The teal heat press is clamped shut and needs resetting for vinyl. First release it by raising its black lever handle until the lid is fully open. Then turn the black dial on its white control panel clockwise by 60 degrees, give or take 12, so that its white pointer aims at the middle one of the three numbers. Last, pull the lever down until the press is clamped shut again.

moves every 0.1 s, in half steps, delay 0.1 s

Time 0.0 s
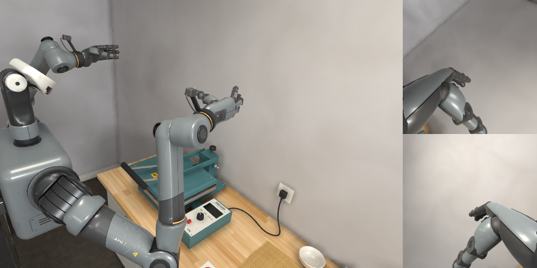C527 R516559435486493599599494514096t517487622i529606624m506607625r482607621e486653363 L412554530598496519519504402096t517513622i529394624m506393625r482393621e308616520

hold
R500494500 L500494500
R500480500e500480500 L500480500e500480500
R500464500e498464499 L500464500e500464500
R499456497e500456500 L498456499e500456500
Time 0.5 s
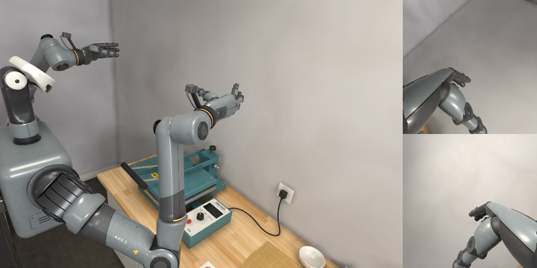C527 R516555435486493599599493514096t517487622i529606624m506607625r482607621e486648363 L412550530598496519519504402096t517513622i529394624m506393625r482393621e308612520

R499456497e502456501 L498456499e500456500
R498462499e498462499 L498462499e500462500
R500476500e497476498 L500476500e500476500
hold
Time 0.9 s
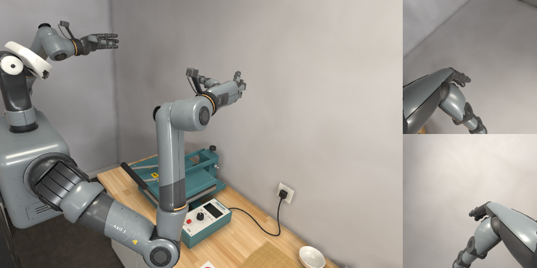C527 R516547435486493599599493514096t517487622i529606624m506607625r482607621e486640363 L412542529598496519519504402096t517513622i529394624m506393625r482393621e308604520

hold
hold
hold
hold
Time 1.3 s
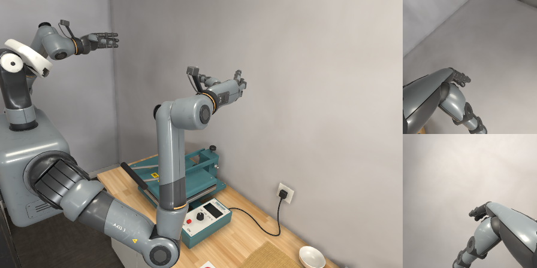C527 R516547435486493599599494514096t517487622i529606624m506607625r482607621e486640363 L412542530598496519519504402096t517513622i529394624m506393625r482393621e308604520

L501500498
L508508498496504499500
L520524499486512496500
L536544500477520492500
R501500503 L550562497466528487500e503534502
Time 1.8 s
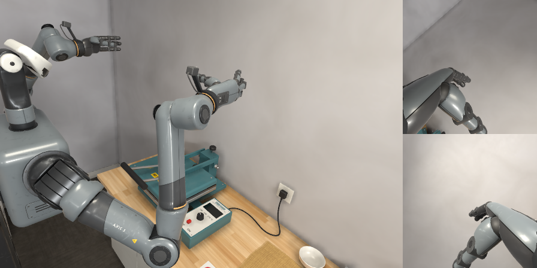C527 R516547435486493599599493514096t517487622i529606624m506607625r482607621e486640363 L416547529599494511510494401096t517513622i529394623m506393625r482393621e309606520

L557576490452536482500e497540498
L561588481438540478500e499546497
L561596471424544473500e501560496
L557598461409546467500e504566491
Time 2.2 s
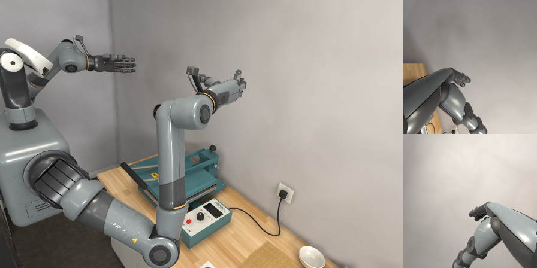C527 R516547435486493599599493514096t517487622i529606624m506607625r482607621e486640363 L430565524596477488477451416096t517513622i529394623m506393625r482393621e309617520

L550594459392544463500e498572484
L540588459377540461500e498574477
L528582466366536458500e497578469
L518576476355530458500e497580462
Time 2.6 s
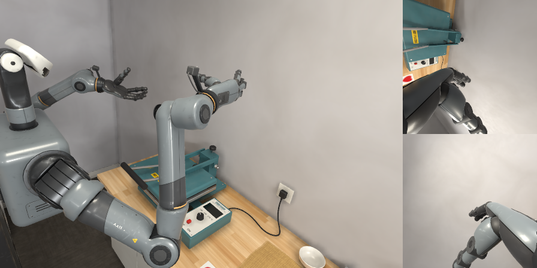C527 R516547435486493599599494514096t517487622i529606624m506607625r482607621e486640363 L438583516580440499440420493096t517513622i529394623m506393625r482393621e309632515

L509574490346524457500e497580455
L502580504342518459500e495576446
L497590515341512460500
L494602520344504463500
